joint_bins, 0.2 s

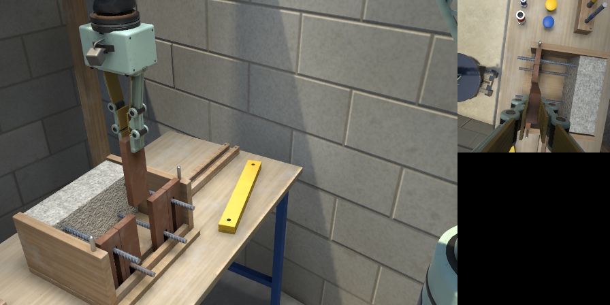R joints -20 29 101 0 50 -81, 731 250 372, 0 0 -100, 98 18 0, 17. Torso joints 162. Camera 44 744 814, 56 -66 -50, -77 -64 -1

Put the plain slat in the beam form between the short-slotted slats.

128 129 129 128 127 128 2 128
